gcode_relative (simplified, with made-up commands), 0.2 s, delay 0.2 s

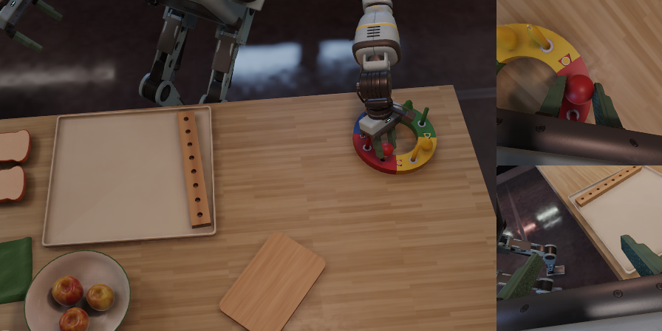R 440 -169 243, -11 82 -56, 99 15 2, 110. L 309 768 75, 16 34 -93, 90 -43 0, 37. Base. Camera 1291 867 1464, -48 -25 -84, -43 90 -2

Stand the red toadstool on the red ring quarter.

T2 G91 G1 X-0.1 Y-0.9 Z-4.6 A0.0 B0.0 C0.0 S28.7
